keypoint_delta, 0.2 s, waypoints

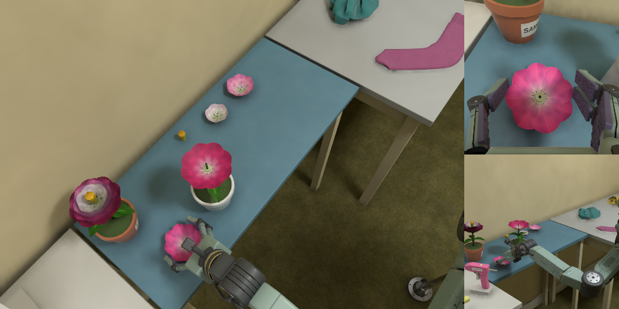R -192 906 260, -63 58 51, 56 -11 82, 94. Base. Camera 942, -7 87 48, 100 8 0

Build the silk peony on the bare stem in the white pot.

R500491500503499504497501496 B500500500
